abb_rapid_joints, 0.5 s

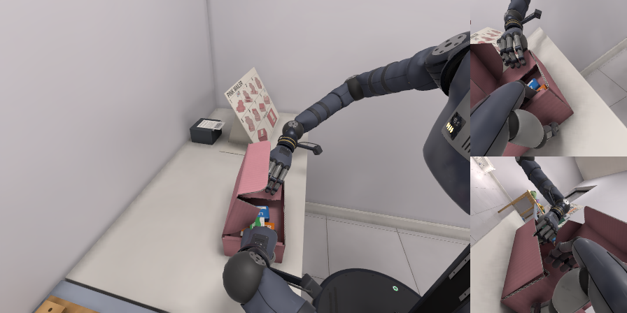R joints 45 53 -75 102 140 -27 -108, 469 -74 59, 32 52 -79, -9 85 52, 64, tips 14 4 124, 21 82 125, 4 83 125, -13 82 121, -27 82 111. L joints 23 39 -33 97 88 -72 -66, 449 135 20, 1 -22 -97, 1 97 -22, 5, tips 16 -39 123, 21 -60 123, 4 -58 124, -12 -63 121, -28 -59 109. Torso joints 685. Base. Camera 413 461 543, 25 -79 -56, -96 -28 -4
T_ROB_R: MoveAbsJ [45.1,53.2,-75.2,101.6,139.7,-27.3,-108.5], vmax, fine, tool0;
T_ROB_R: g_MoveTo 63.9;
T_ROB_R: Set_thumb [13.8,3.5,124.1];
T_ROB_R: Set_index [21.1,82.4,125.4];
T_ROB_R: Set_middle [3.8,82.5,125.2];
T_ROB_R: Set_ring [-12.8,82.3,121.2];
T_ROB_R: Set_little [-26.5,82.2,111.0];
T_ROB_L: MoveAbsJ [22.8,38.7,-32.7,97.2,88.5,-71.7,-66.1], vmax, fine, tool0;
T_ROB_L: g_MoveTo 4.7;
T_ROB_L: Set_thumb [15.9,-38.9,123.3];
T_ROB_L: Set_index [21.1,-59.7,123.3];
T_ROB_L: Set_middle [4.0,-57.5,124.0];
T_ROB_L: Set_ring [-12.4,-62.9,120.7];
T_ROB_L: Set_little [-27.5,-58.6,109.2];
Set_torso [685.1];
Set_base [0.0,0.0,0.0];

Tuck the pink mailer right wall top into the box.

T_ROB_R: MoveAbsJ [62.4,52.4,-94.2,104.5,125.9,-20.5,-90.2], vmax, fine, tool0;
T_ROB_R: g_MoveTo 54.1;
T_ROB_R: Set_thumb [14.7,5.4,124.2];
T_ROB_R: Set_index [21.1,75.6,125.4];
T_ROB_R: Set_middle [3.8,72.7,125.3];
T_ROB_R: Set_ring [-12.8,72.5,121.2];
T_ROB_R: Set_little [-27.5,90.2,109.0];
T_ROB_L: MoveAbsJ [22.8,38.5,-32.8,97.1,88.6,-71.6,-66.2], vmax, fine, tool0;
T_ROB_L: g_MoveTo 0.0;
T_ROB_L: Set_thumb [15.2,-49.2,119.9];
T_ROB_L: Set_index [20.9,-53.3,121.0];
T_ROB_L: Set_middle [4.7,-51.6,121.0];
T_ROB_L: Set_ring [-12.4,-62.7,120.7];
T_ROB_L: Set_little [-26.9,-58.5,109.1];
